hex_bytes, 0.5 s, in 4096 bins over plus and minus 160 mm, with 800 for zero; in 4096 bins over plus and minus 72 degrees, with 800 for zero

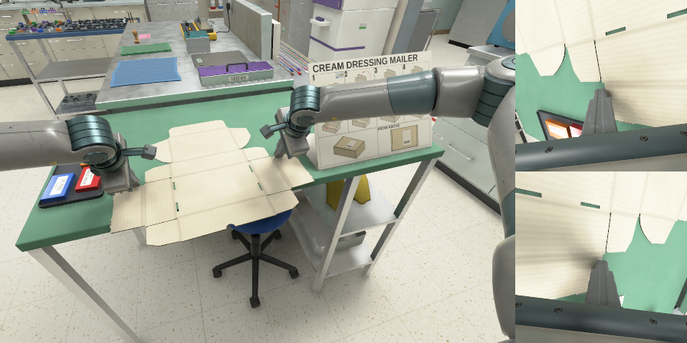R 66 470 632, -15 86 49, -26 -51 82, 0. L -337 471 502, -16 86 49, 27 51 -82, 0. Base. Camera 488, 0 65 76, 100 0 0

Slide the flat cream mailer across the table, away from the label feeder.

7F87F38067FB805806FF47FB8067FC7FF802805FF7800800800
